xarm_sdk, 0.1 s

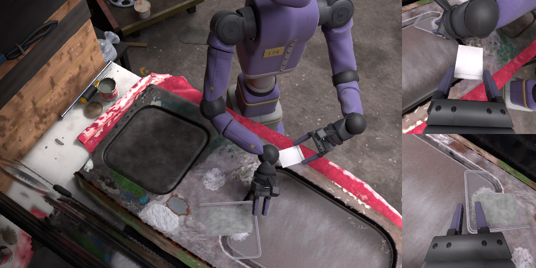R 510 -159 85, 76 -29 -57, -14 -95 30, 22. L 378 2 164, 7 -80 -60, -100 -9 0, 55. Camera 806 -422 1337, -42 10 -90, 22 98 1
right.set_servo_cartesian([510.4, -158.9, 84.9, 152.8, -49.8, 12.9])
right.set_gripper_position(272)
left.set_servo_cartesian([377.5, 1.7, 163.7, -179.8, -53.1, -85.0])
left.set_gripper_position(688)

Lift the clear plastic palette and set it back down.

right.set_servo_cartesian([523.2, -162.7, 63.5, 152.2, -50.1, 12.8])
left.set_servo_cartesian([377.7, 1.7, 163.7, -179.9, -53.1, -85.0])
left.set_gripper_position(575)
